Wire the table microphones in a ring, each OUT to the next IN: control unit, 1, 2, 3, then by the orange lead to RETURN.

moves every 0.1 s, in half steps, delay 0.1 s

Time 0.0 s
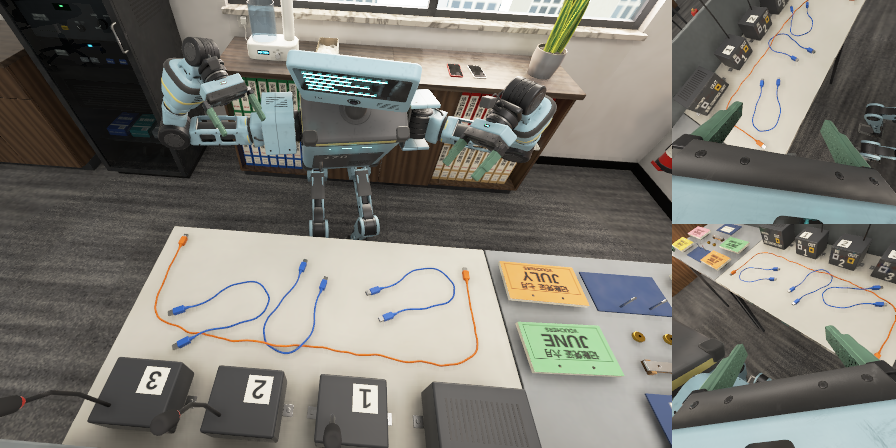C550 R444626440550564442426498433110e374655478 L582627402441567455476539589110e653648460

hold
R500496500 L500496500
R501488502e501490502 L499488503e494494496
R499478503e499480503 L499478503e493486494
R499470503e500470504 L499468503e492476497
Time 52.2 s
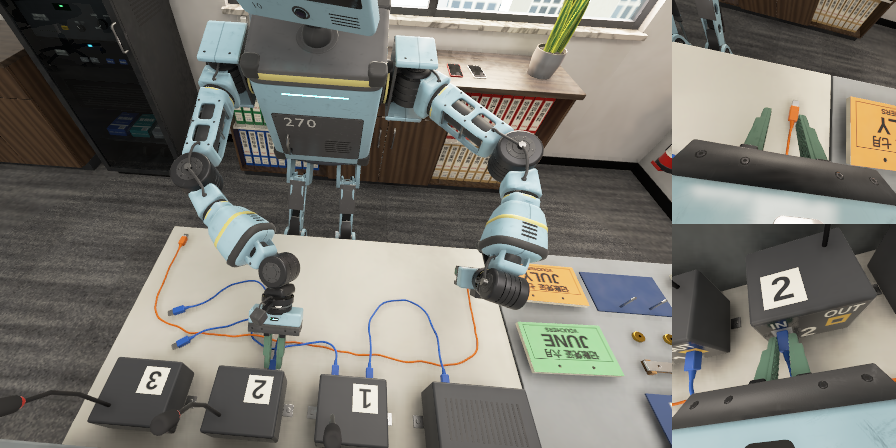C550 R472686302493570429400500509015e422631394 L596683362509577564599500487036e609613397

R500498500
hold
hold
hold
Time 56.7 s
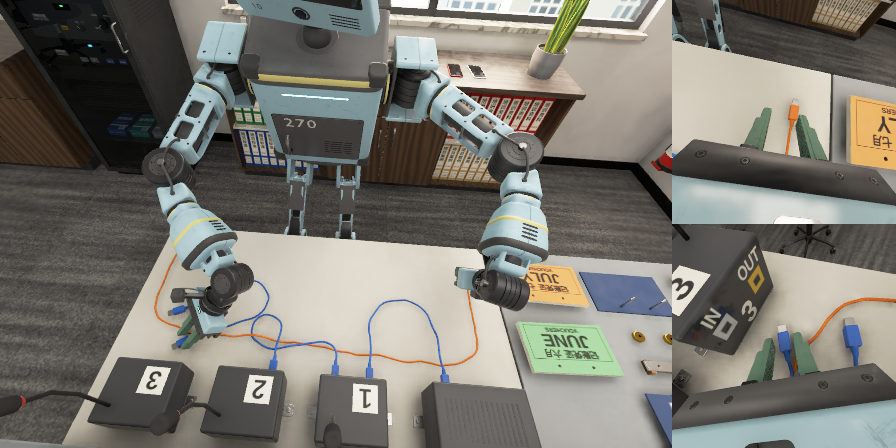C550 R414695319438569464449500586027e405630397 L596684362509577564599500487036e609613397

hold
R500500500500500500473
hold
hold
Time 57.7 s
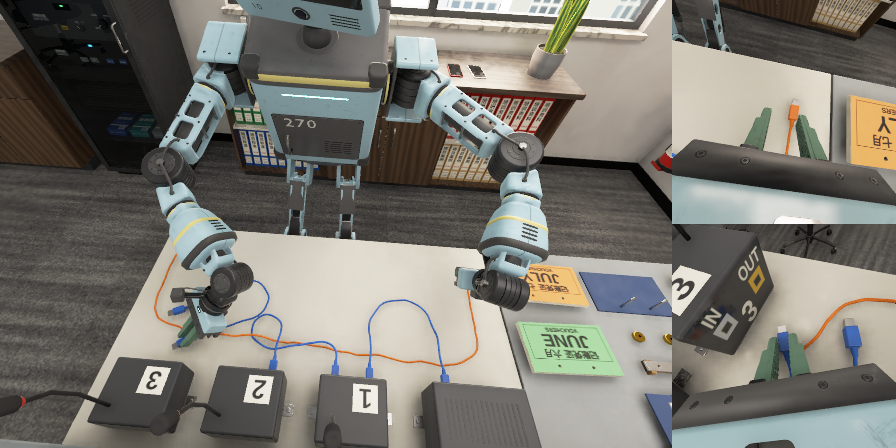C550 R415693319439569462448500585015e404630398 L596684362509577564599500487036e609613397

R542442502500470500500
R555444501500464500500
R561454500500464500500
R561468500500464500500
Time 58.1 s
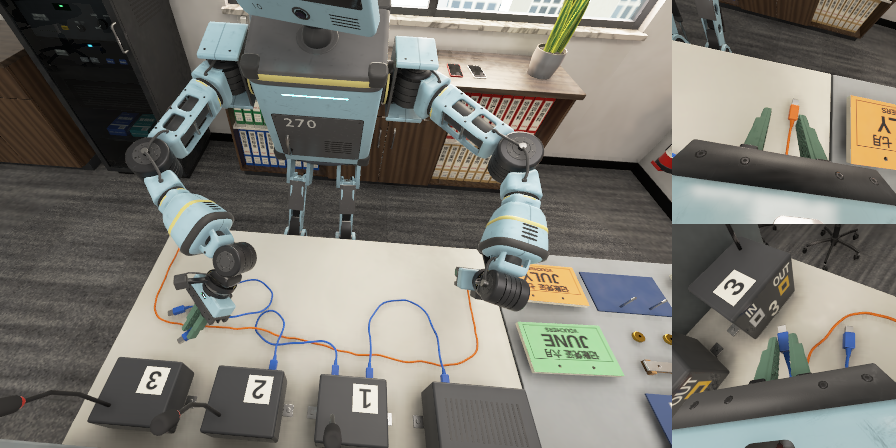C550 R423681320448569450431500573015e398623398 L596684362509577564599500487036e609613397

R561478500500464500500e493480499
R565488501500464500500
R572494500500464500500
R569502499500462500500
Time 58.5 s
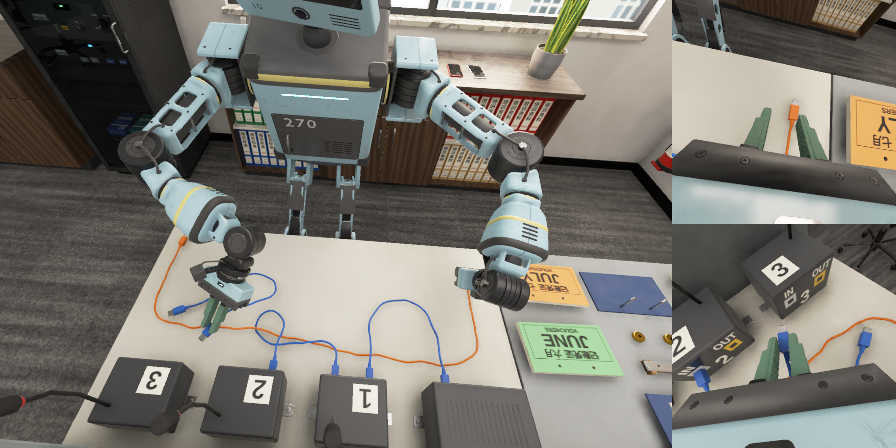C550 R437676320463569438414500552015e397620398 L596684362509577564599500487036e609613397

R560506494500464500500
R550518485500464500500
R541530474500464500500
R524536468500468500500
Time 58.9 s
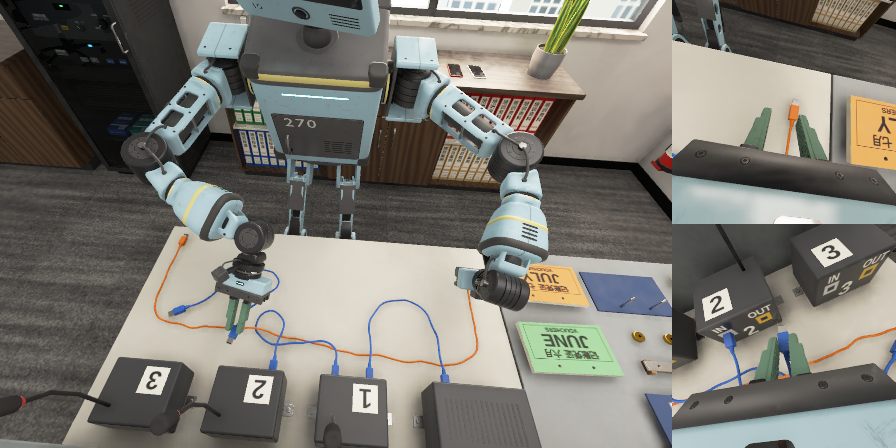C550 R450678318480569431404500527015e399620397 L596684362509577564599500487036e609613397

R509536470499474498500
R501524482499486498500
R500508494500496500500
hold
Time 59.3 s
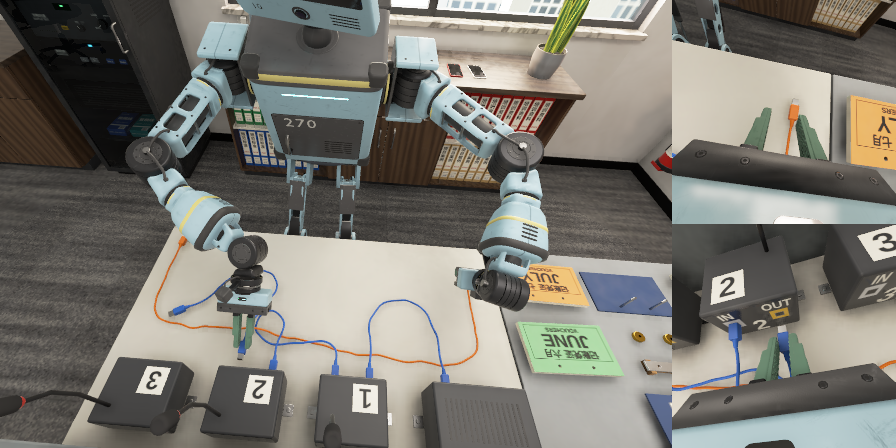C550 R454685313494569428400500508015e399623398 L596684362509577564599500487036e609613397

hold
hold
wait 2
R496502486e507492495
R495502472
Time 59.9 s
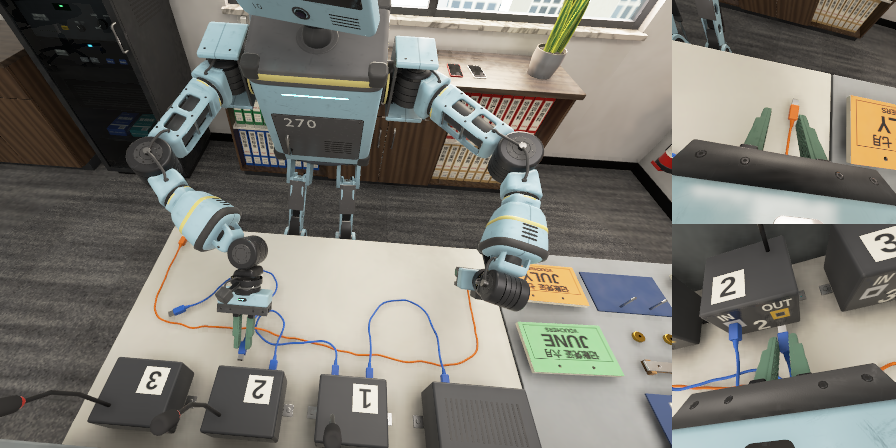C550 R454685313494569428400500508015e400623397 L596684362509577564599500487036e609613397

R496500471
R499500477
R499500477
R497500473
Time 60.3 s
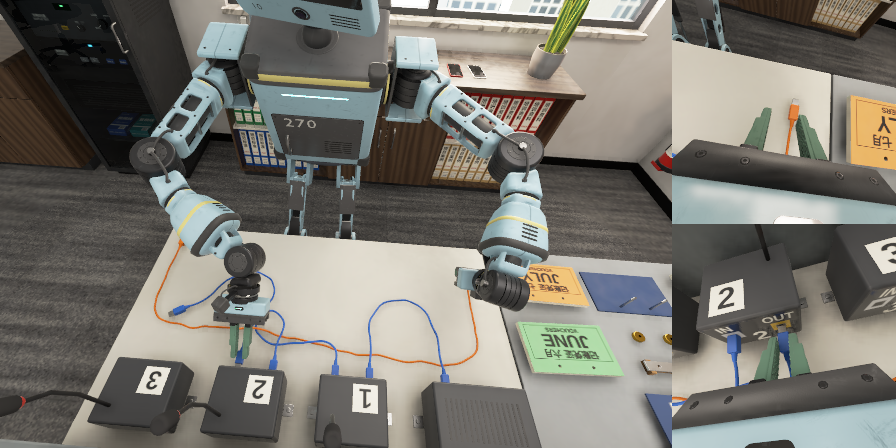C550 R453685307494569428400500508015e403622396 L596684362509577564599500487036e609613397

R495500467
R493502464
R494502466
hold
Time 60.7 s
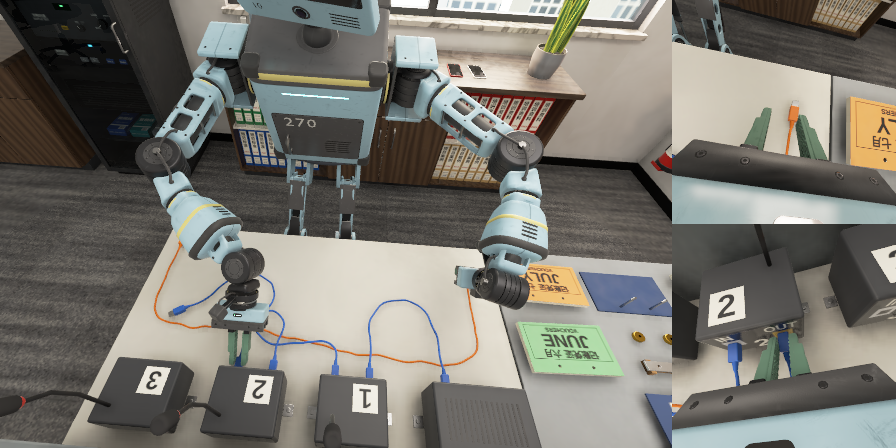C550 R453685304494571430400500508015e406622395 L596683363509577563599500487036e609613397

R494498481
R495498489
R496498495
R498498501
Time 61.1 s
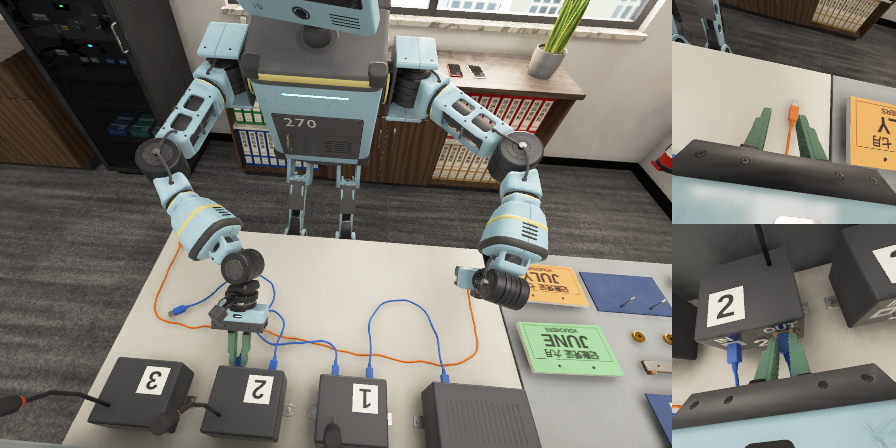C550 R453685304494571430400500508015e405622395 L596684362509577564599500487036e609613397

R498498501
R498498501
hold
hold
hold
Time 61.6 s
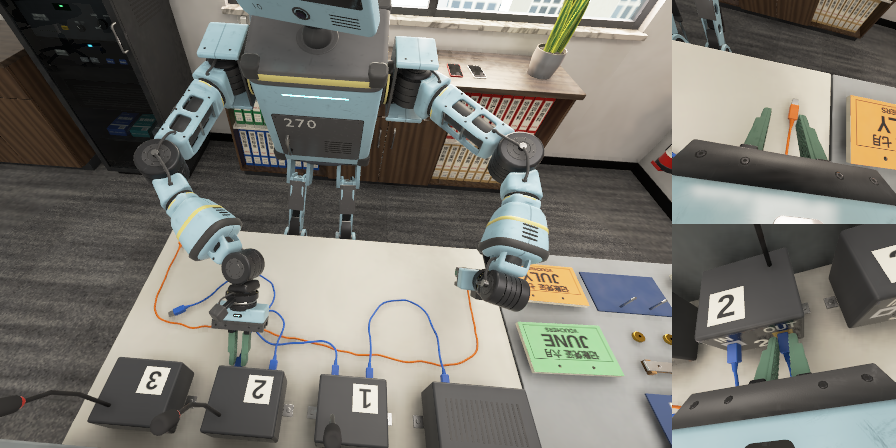C550 R453685304494570429400500508015e405623395 L596684362509577564599500487036e609613397

R498498501498500501521
hold
R499500503
hold
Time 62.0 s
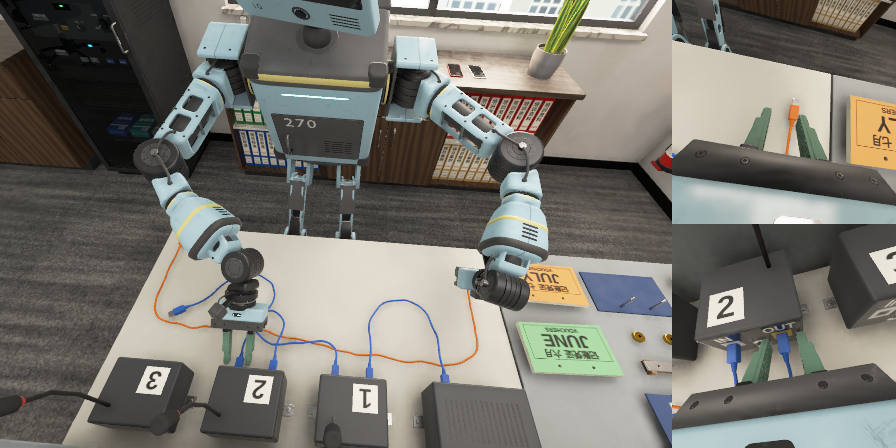C550 R452685304494569428400500508036e404623395 L596684362509577564599500487036e609613397

R501490508500502500500
R503472523500506500500
R493456540500516500500e477474503
R478454557500528500500e472474505
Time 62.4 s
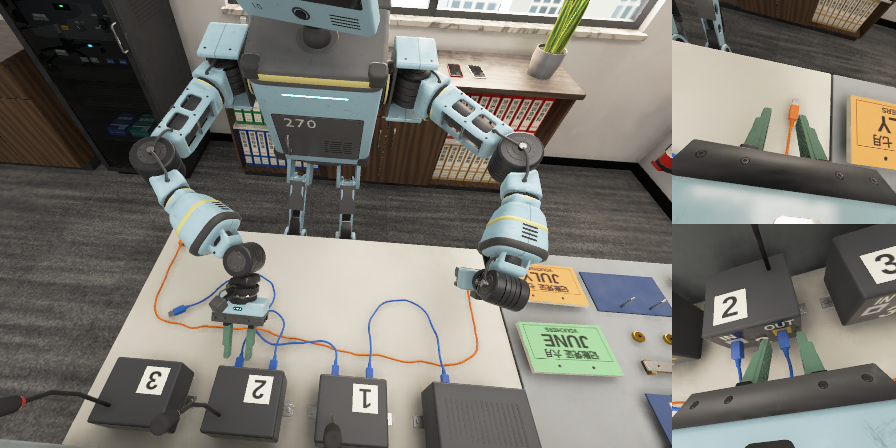C550 R453681307492569428401500511036e403622396 L596684362509577564599500487036e609613397

R468464557500534500500
R466486547502538499500
R459500537502540499500
R448512542502540499500
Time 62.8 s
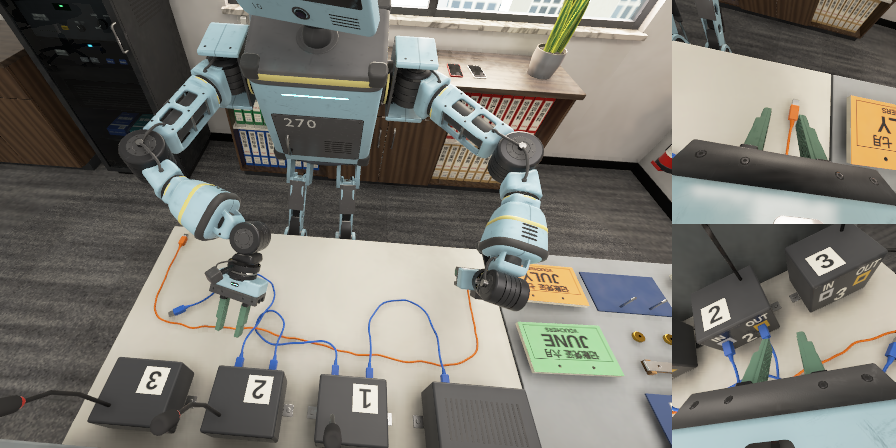C550 R446675318474569433407500536036e398618397 L596684362509577564599500487036e609613397

R438516548500538500500
R432516550500538500500
R432518550501538502500e478508514
R432518550501538502500e478506514
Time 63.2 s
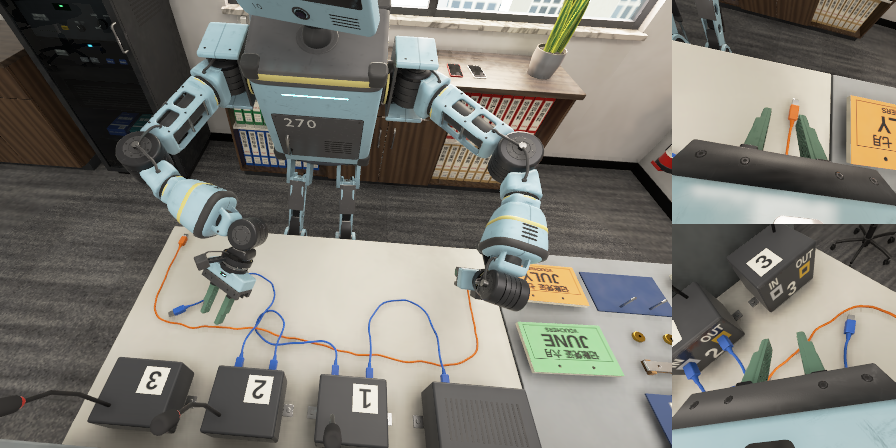C550 R432678329456570443421501561036e394621400 L596684362509577564599500487036e609613397

R432518550500538500500e477508516
R432518550502538499500e478500514
R439516545502536499500e481492510
R450514536500530500500e483492507
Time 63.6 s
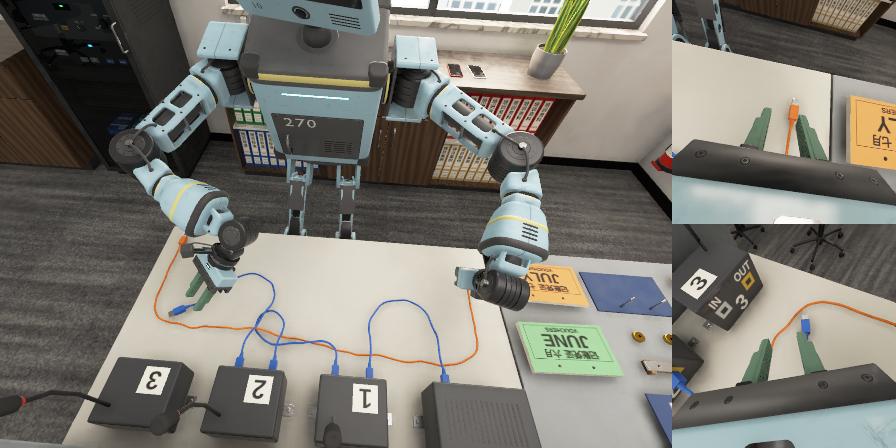C550 R418682339442570458441500581036e389622403 L596684362509577564599500487036e609613397

R465508526500520500500e489492505
hold
hold
hold
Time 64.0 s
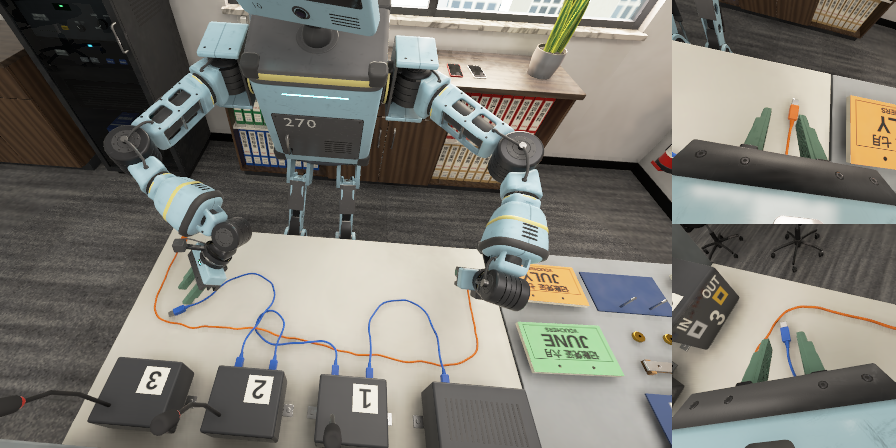C550 R412683344438570465451500587036e386620404 L596684362509577564599500487036e609613397

hold
R500500500
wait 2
R489522494
R479544487
R477548486
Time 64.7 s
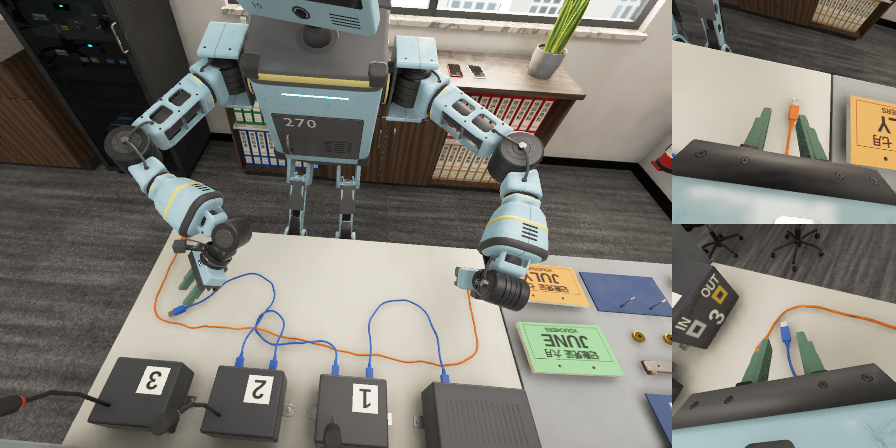C550 R411685343438570465451500587036e386621404 L596684362509577564599500487036e609613397

R481538486
R485532489500502500500
R485528491
R491516495
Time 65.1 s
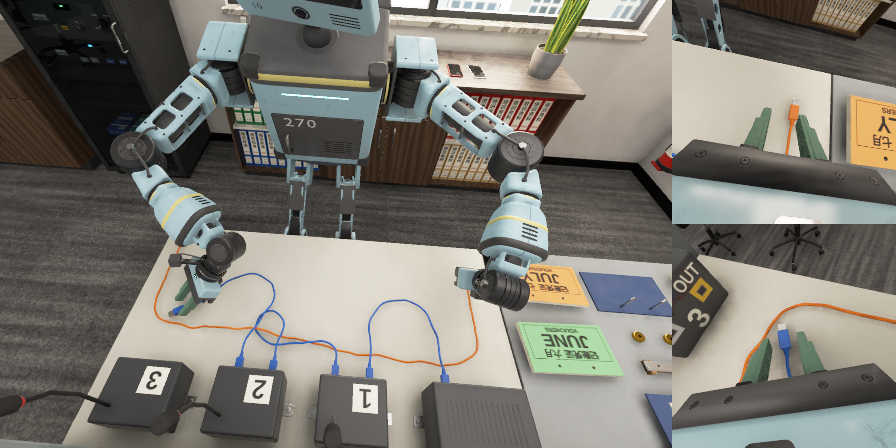C550 R407694340437570465452500587036e387625405 L596684362509577564599500487036e609613397

hold
R500500500
R500500500500500500464
hold
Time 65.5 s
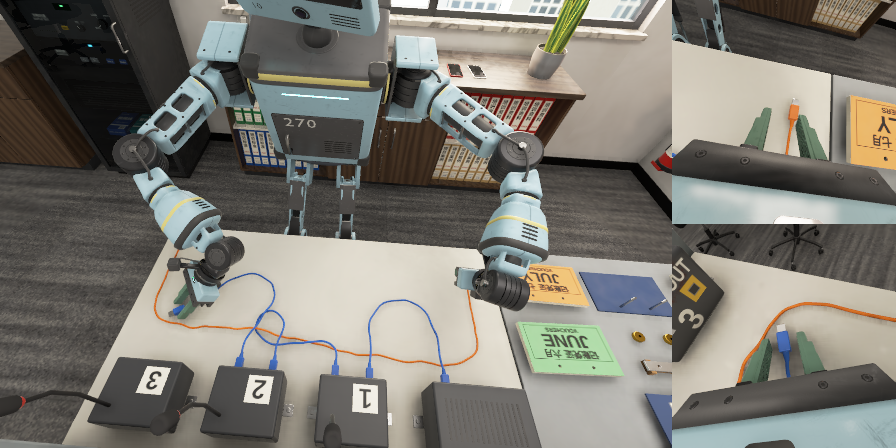C550 R406696340437570465452500588036e387626405 L596684362509577564599500487036e609613397

hold
hold
hold
hold
R501482497498494501500
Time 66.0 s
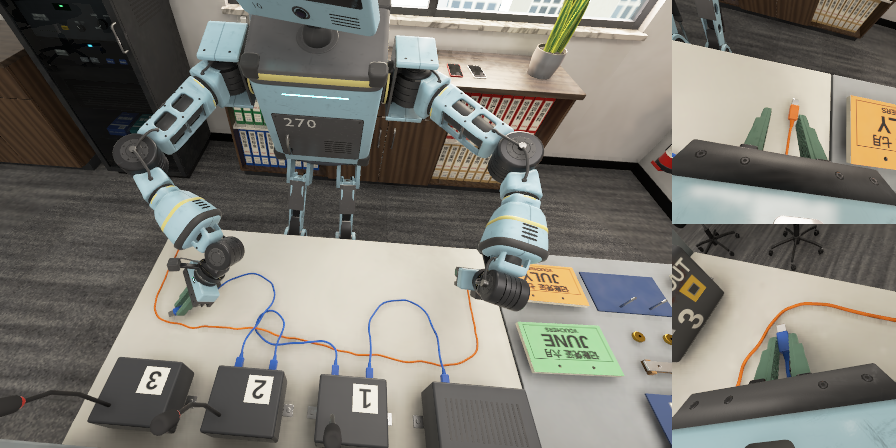C550 R406696340437570466452500588015e387626405 L596684362509577564599500487036e609613397

R504464494498486501500
R507454491500478500500
R512452486502470499500e473462507
R516452480500464500500
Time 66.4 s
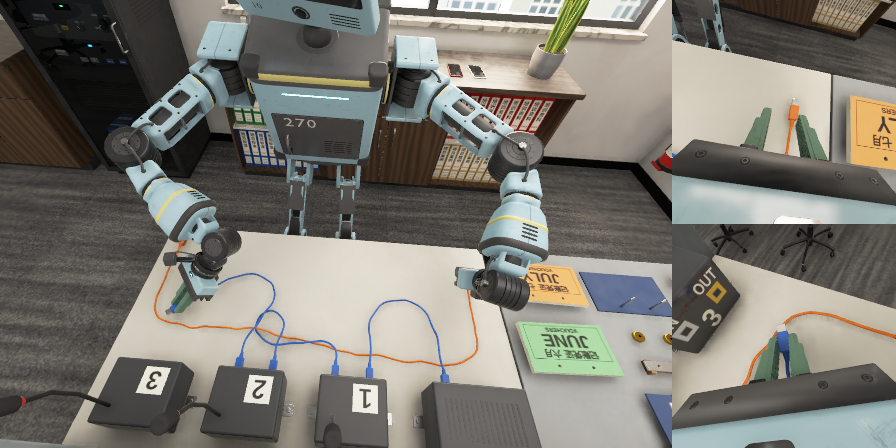C550 R407689338442570458441500581015e384623406 L596684362509577564599500487036e609613397

R517458478500462500500
R520464474500462500500
R524470470500462500500
R528480464500462500500
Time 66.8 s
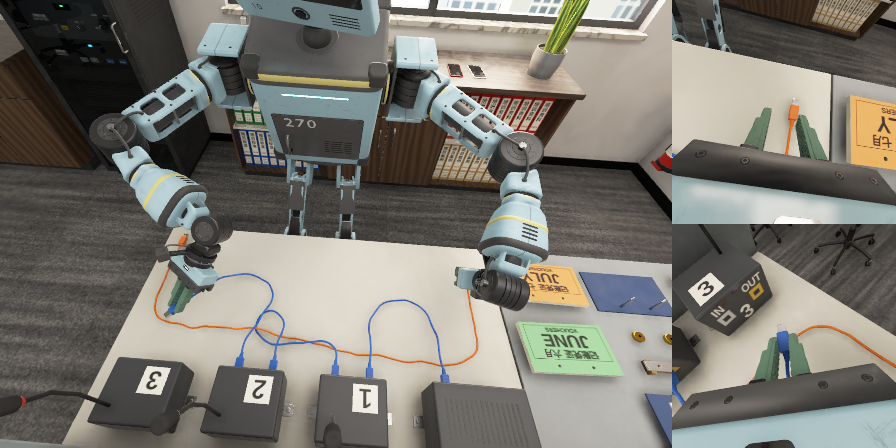C550 R411680333456570443421500561015e379616408 L596684362509577564599500487036e609613397

R531490461500464500500
R526500459500464500500e499490498
R522510460500462500500e498494501
R515524459500462500500e499504503
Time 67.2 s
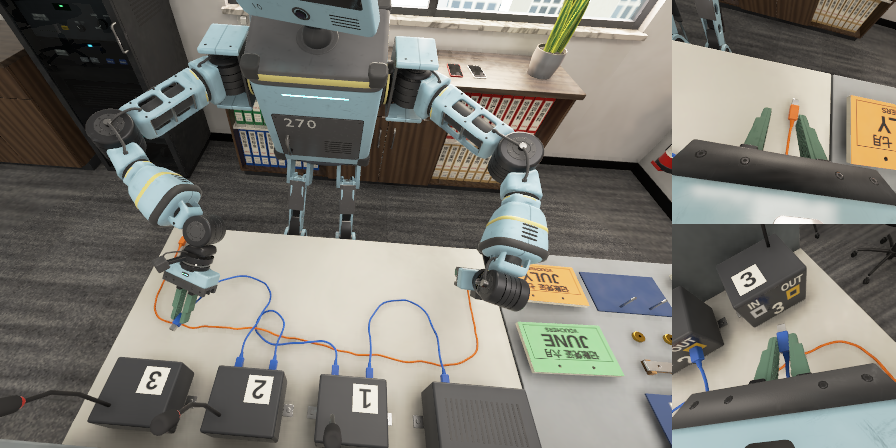C550 R417679325473570434407500537015e378613409 L596684362509577564599500487036e609613397

R509532459500464500500e501508502
R504534464500468500500e502508499
R501528471499474498500
R500516485499484498500
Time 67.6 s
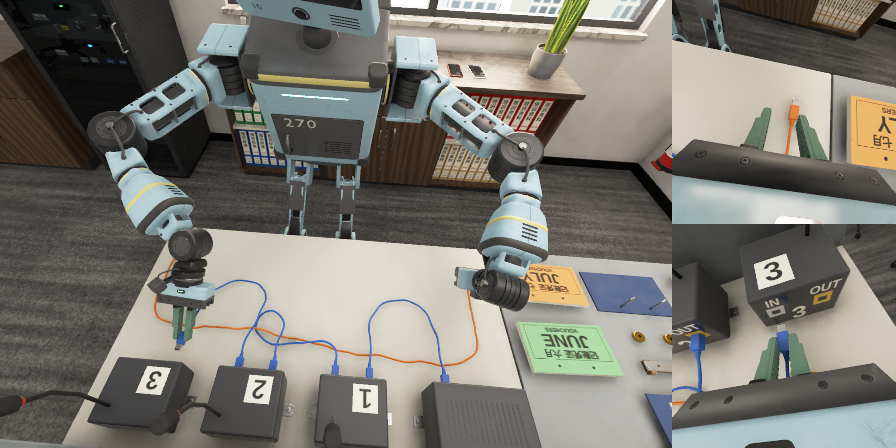C550 R419685316491570429401500513015e378614408 L596684362509577564599500487036e609613397

hold
hold
hold
hold
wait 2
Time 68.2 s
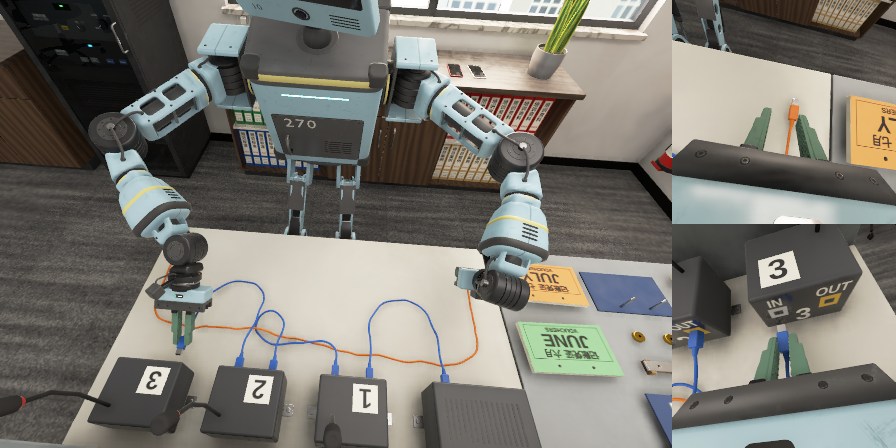C550 R419686315494570429400500508015e378615409 L596684362509577564599500487036e609613397

R500502485
R499504472
R498504470
R498500475
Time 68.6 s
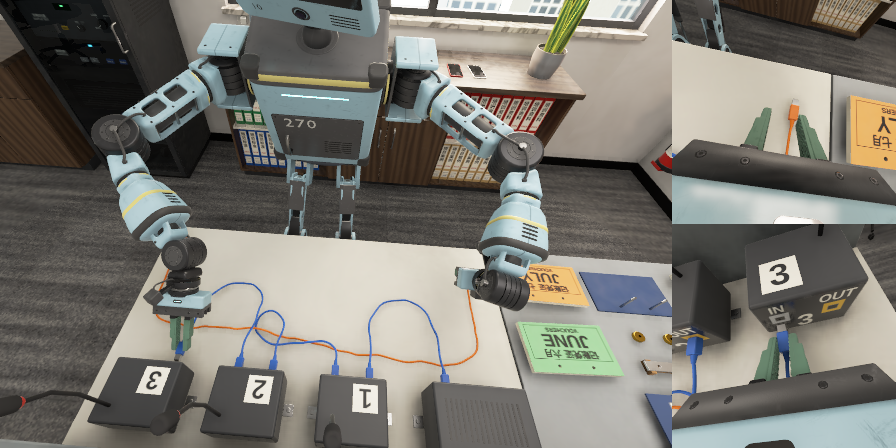C550 R418687311494570429400500508015e380616407 L596684362509577564599500487036e609613397

R498498475
R497500473
R498500468
R496500465e525496483
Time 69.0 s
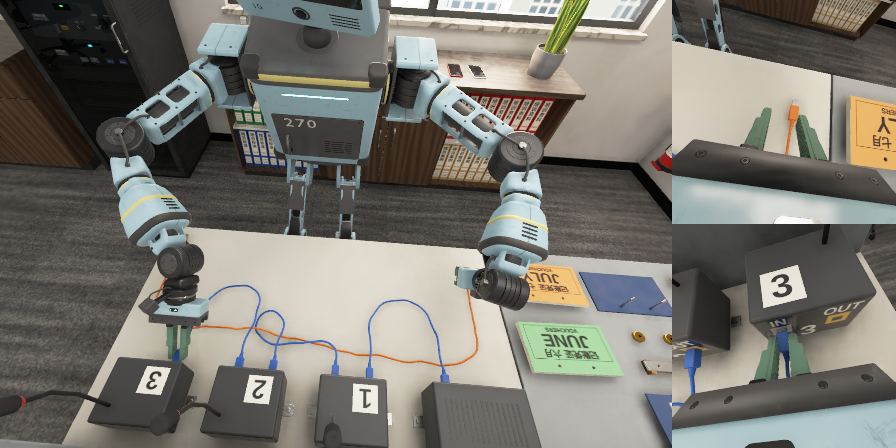C550 R418687307494570429400500508015e383616405 L596683362509577564599500487036e609613397

R496500469
hold
R496500480
R496500486
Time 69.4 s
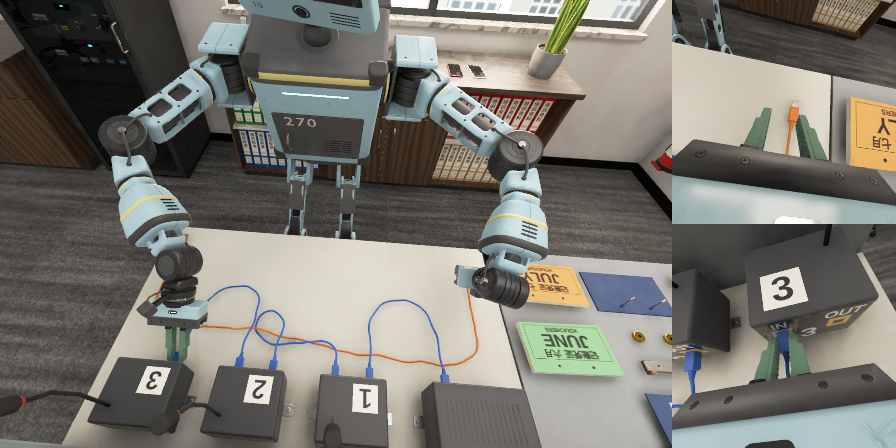C550 R418687306494571430400500508015e385615403 L596683363509577563599500487036e609613397

R498500494
R500500500
R500500500
hold
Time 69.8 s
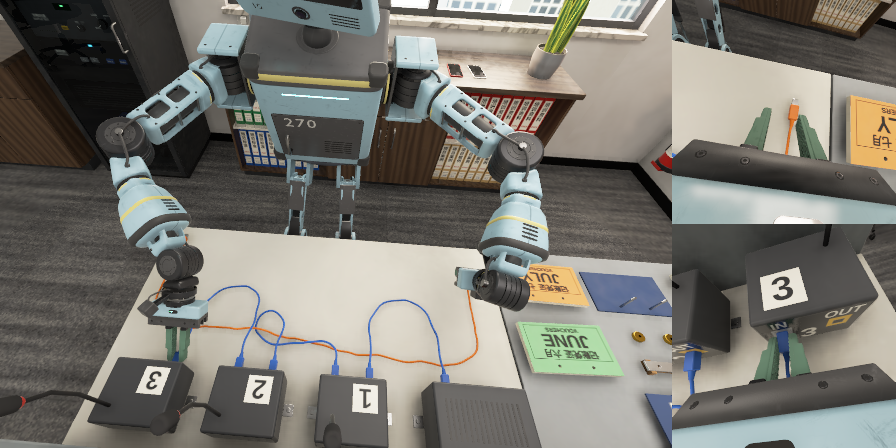C550 R418687307494570429400500508015e384615404 L596684362509577564599500487036e609613397

hold
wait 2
R500500500500500500521
hold
hold
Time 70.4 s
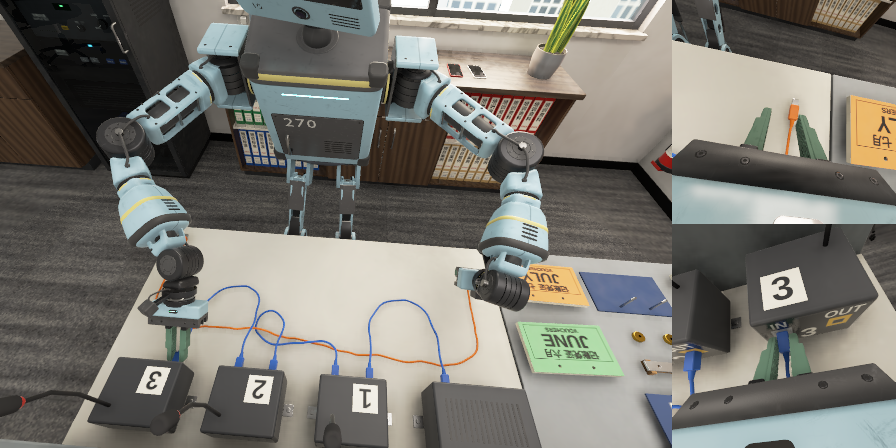C550 R418687307494570429400500508023e384615404 L596684362509577564599500487036e609613397

hold
R501490508503500501500
R500472522506500500500
R497456540514500498500
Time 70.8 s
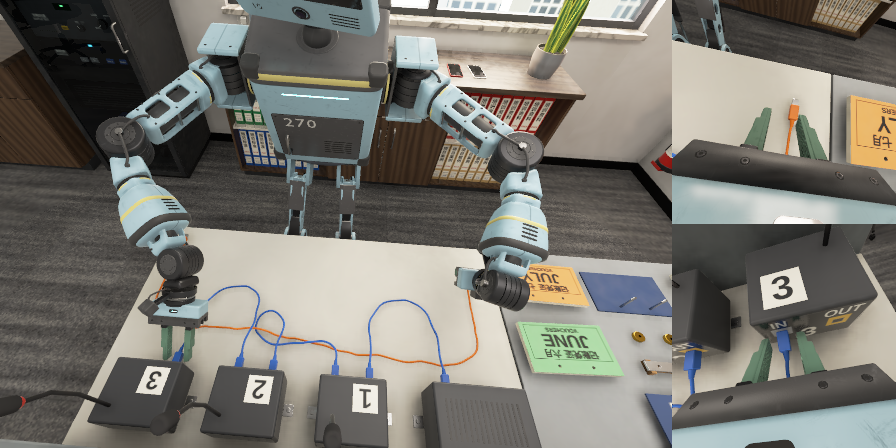C550 R418686307494571429400500508036e383615405 L596684362509577564599500487036e609613397

R492452562525500498500
R489460567533502497500e471444519
R487480557538502497500
R485494552540500496500
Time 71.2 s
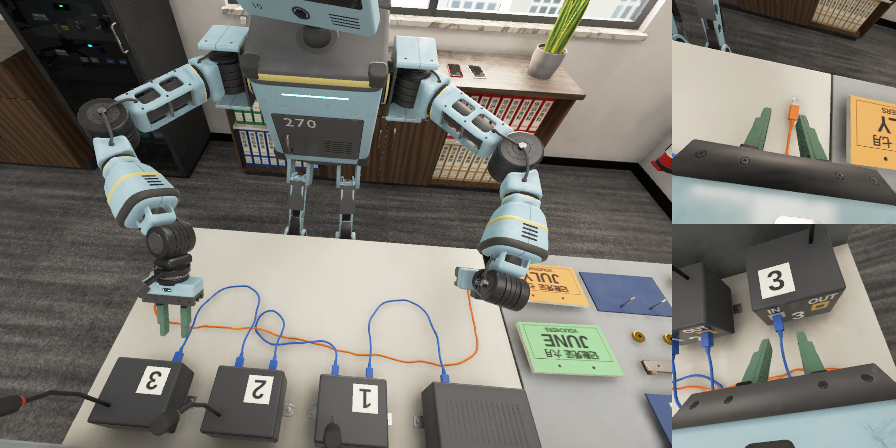C550 R417677319495581442400500509036e377605409 L596684362509577564599500487036e609613397

R483502553540500496500
R479504559538502497500
R474508567538502497500
R472510573540502496500
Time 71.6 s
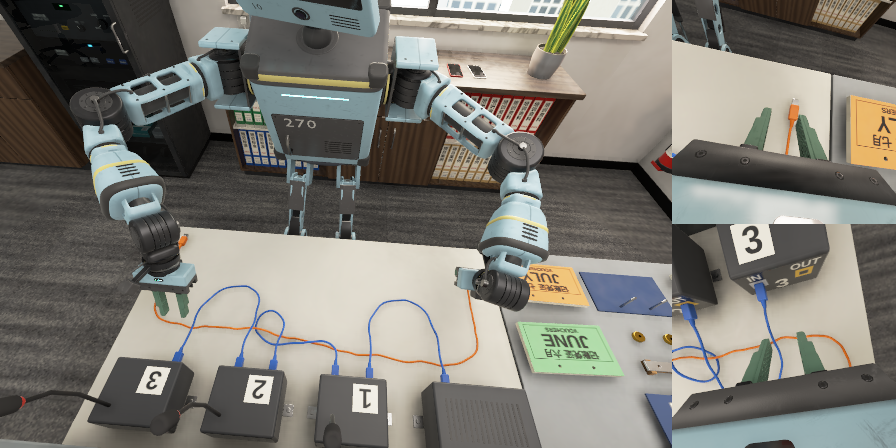C550 R413676330497594467400500510036e375601410 L596684362509577564599500487036e609613397

R472510573540500496500
R472510573538500497500e489494511
R472510573537502495500
R472508573539502494500
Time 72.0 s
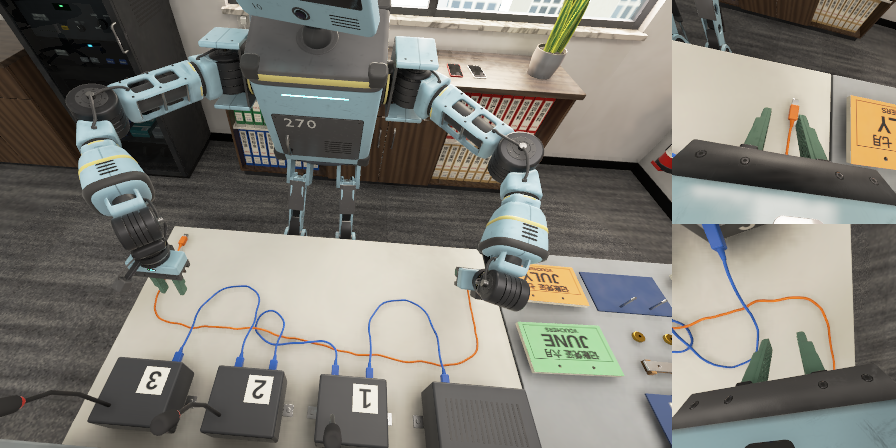C550 R407678346499600495401500510036e372601413 L596684362509577564599500487036e609613397

R472510573540502496500
R474508572538500497500
R474510572538500497500
R472510573540502496500
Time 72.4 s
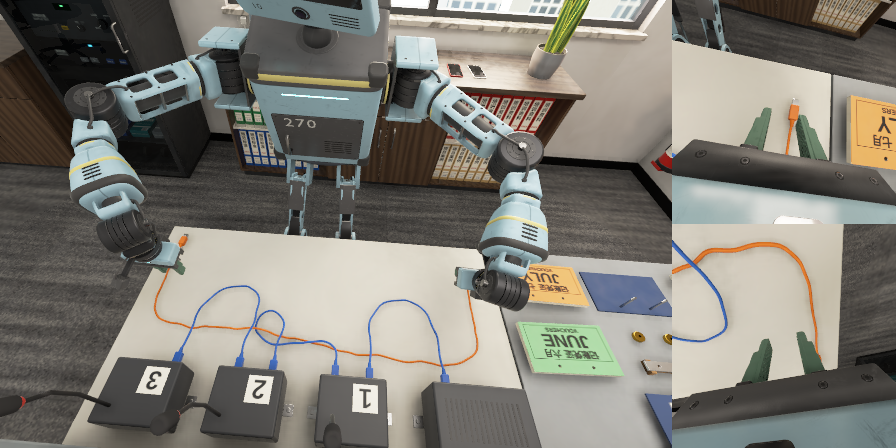C550 R401680362503597523401500511036e370602416 L596684362509577564599500487036e609613397

R472510573537502495500
R472510573537500495500
R472510573538500497500
R474508563535502496500
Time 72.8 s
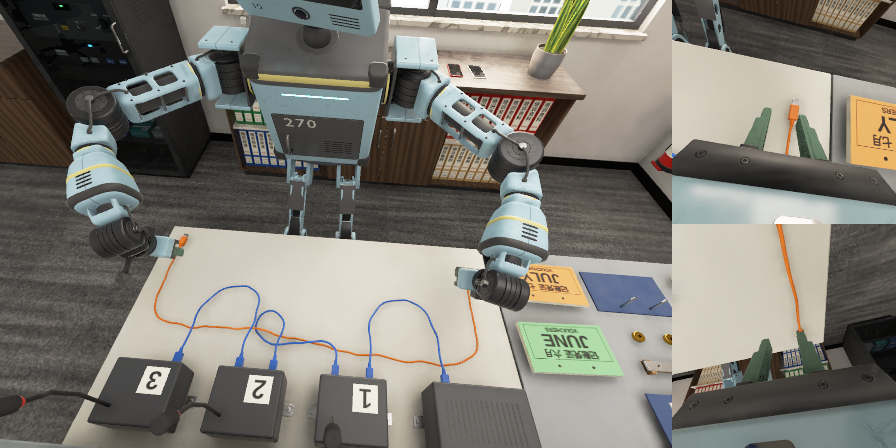C550 R395682378506587549401500512036e368605418 L596684362509577564599500487036e609613397

R479506552529502496500e499508503
R486504534519500499500
hold
hold
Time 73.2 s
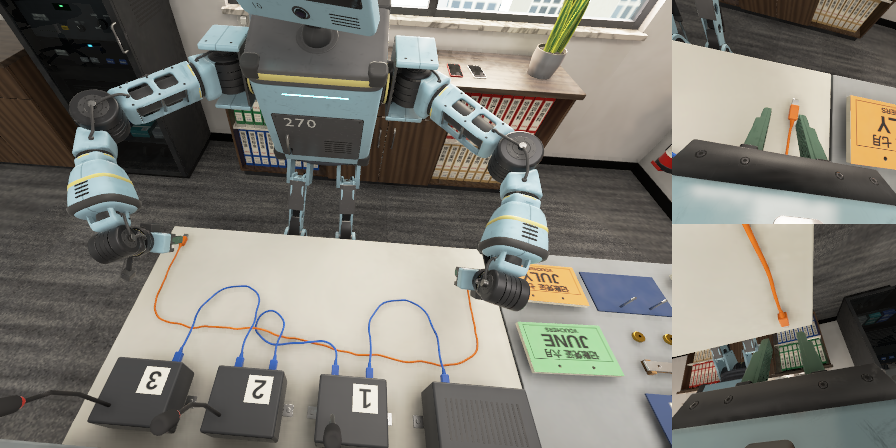C550 R391683389509575566401500513036e367607419 L596684362509577564599500487036e609613397

R500500500
hold
R500500500
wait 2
R500522511
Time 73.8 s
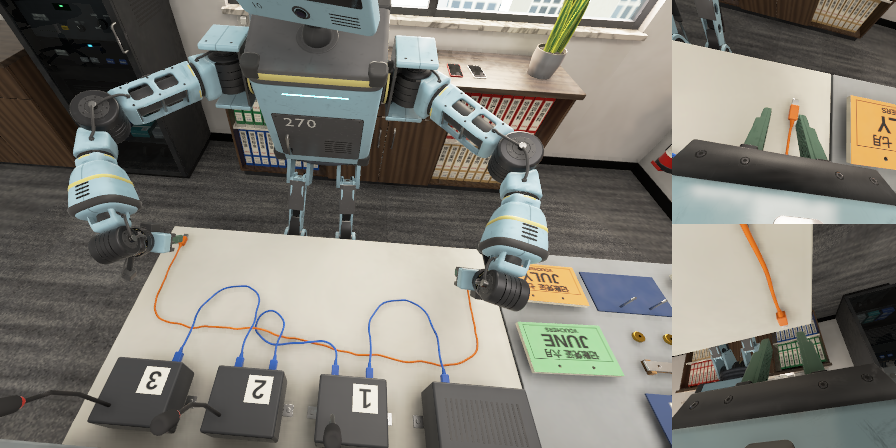C550 R391684389508574566401500513036e367607418 L596684362509577564599500487036e609613397

R501542519
R501546523
R501538519
R501532517
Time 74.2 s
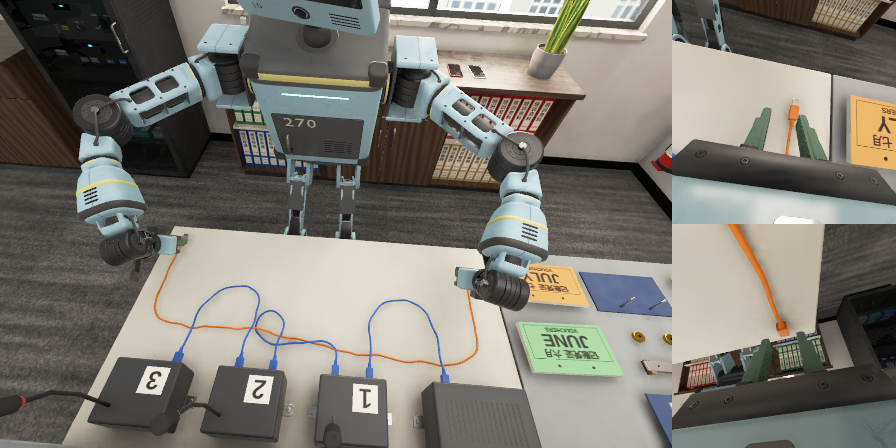C550 R391691393508574567401500513036e367610419 L596684362509577564599500487036e609613397

R502528514
R501516508
R502506504
hold
